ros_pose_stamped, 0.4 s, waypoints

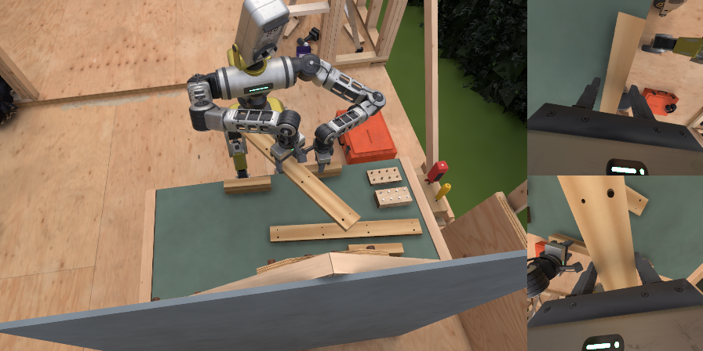R 466 21 347, 0 0 -100, 46 -89 0, 63. L 354 196 105, 0 0 -100, -100 10 0, 52. Base. Camera 1082 -165 1317, -52 8 -85, 23 97 -4
right_pose: {position: {x: 0.4664, y: 0.0206, z: 0.3469}, orientation: {x: 0.971, y: 0.238, z: 0.000, w: 0.001}}
right_gripper: {position: 0.0634}
left_pose: {position: {x: 0.3544, y: 0.1964, z: 0.1046}, orientation: {x: 0.672, y: -0.741, z: 0.001, w: 0.001}}
left_gripper: {position: 0.0516}
base: {forward: 0.0000, left: 0.0000, turn_left: 0.000}

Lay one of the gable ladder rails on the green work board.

right_pose: {position: {x: 0.4645, y: 0.0241, z: 0.2219}, orientation: {x: 0.895, y: 0.446, z: 0.002, w: 0.000}}
right_gripper: {position: 0.0480}
left_pose: {position: {x: 0.3544, y: 0.1960, z: 0.1047}, orientation: {x: 0.672, y: -0.741, z: 0.001, w: 0.000}}
base: {forward: -0.0002, left: 0.0000, turn_left: 0.000}
